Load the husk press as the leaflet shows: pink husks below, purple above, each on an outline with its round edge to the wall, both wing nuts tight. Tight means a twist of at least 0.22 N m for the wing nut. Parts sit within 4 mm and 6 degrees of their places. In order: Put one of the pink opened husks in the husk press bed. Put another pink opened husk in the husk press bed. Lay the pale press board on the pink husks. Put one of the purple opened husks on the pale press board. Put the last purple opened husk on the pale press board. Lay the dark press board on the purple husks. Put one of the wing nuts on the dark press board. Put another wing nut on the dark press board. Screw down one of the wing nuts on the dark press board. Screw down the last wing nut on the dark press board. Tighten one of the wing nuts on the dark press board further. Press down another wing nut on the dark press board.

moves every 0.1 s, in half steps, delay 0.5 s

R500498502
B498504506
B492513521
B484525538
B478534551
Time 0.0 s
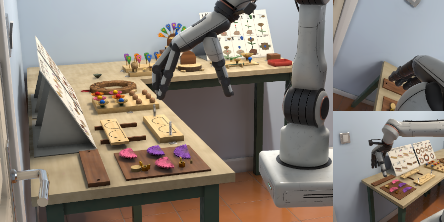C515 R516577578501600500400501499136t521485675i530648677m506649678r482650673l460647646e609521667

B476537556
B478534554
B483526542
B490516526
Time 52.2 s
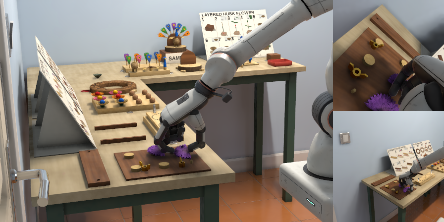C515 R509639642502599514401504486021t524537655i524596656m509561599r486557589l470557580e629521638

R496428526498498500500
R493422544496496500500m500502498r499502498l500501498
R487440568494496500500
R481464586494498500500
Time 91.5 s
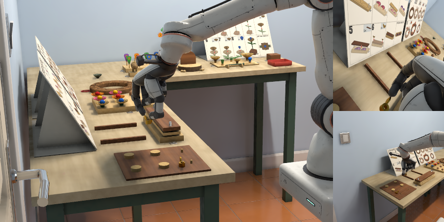C515 R485615661500600500447500585021t524537654i524595656m509564589r486561580l469559572e607522638

R504500604504512500500
R504500606504514500500
R504500606502514502500
R504500606502512502500
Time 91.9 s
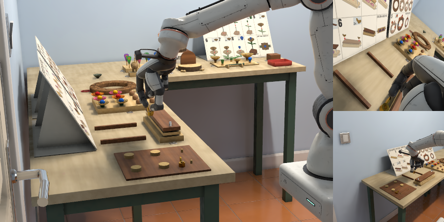C515 R486615684499600500456500590021t524537654i524595656m509564589r486561580l469559572e605523641

R504498606504512500500
R504498602504512500500
R504500592502512500500
R505500570502510502500
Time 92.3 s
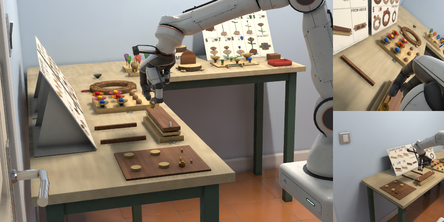C515 R487616707500600500464500593021t524537654i524595656m509564589r486561580l469559572e599524645

R503498546504506502500
R502498520
hold
R500498498
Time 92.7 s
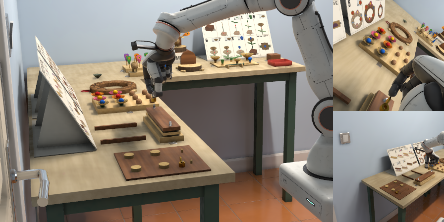C515 R488616730500600500473500596021t524537654i524595656m509564589r486561580l469559572e593527653

hold
hold
hold
hold
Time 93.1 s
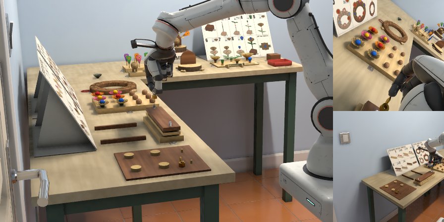C515 R488616739499600501476499597021t524537654i524595656m509564589r486561580l469559572e589529657

R502498496
hold
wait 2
R500508498
R500520496502500502500
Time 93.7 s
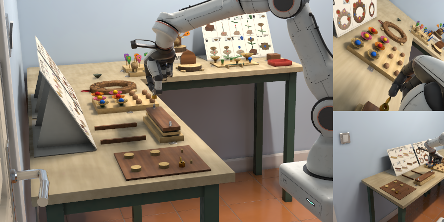C515 R488616739499600502476498597021t524537654i524595656m509564589r486561580l469559572e589529657

R500522496
R500514498502500504500
hold
R502500500
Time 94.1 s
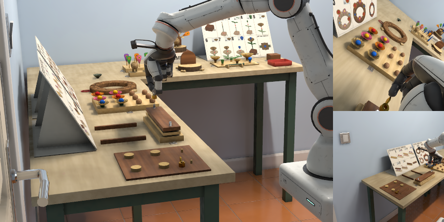C515 R488616738499600502476498597021t524537654i524595656m509564589r486561580l469559572e589529656

hold
hold
hold
R502502498
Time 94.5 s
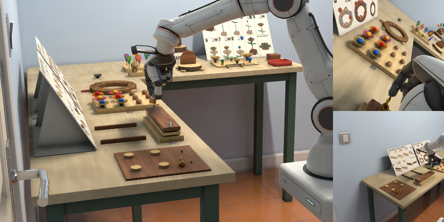C515 R488620738498600503476497597021t524537654i524595656m509564589r486561580l469559572e589529656

R502506498
R502508498
R502506500
R502508500
R502510498
R500508498
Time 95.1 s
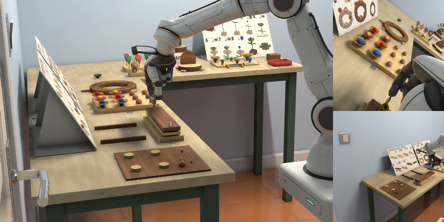C515 R488621738497600503476496597021t524537654i524595656m509564589r486561580l469559572e589529656

R500506498
Rt500502500i500498500
R502498500
Rt500502501i500498500
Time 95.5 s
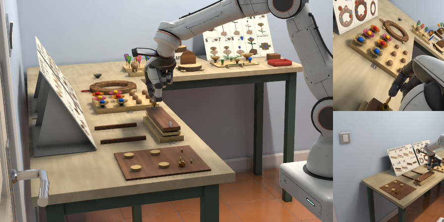C515 R488622738497600503476496597021t524537654i524595656m509564589r486561580l469559572e589529657

Rt500502500i500498500
Rt500503500i500498500
Rt500503500i500498500
Rt500498502i500503502m500499504r500499502l501499502
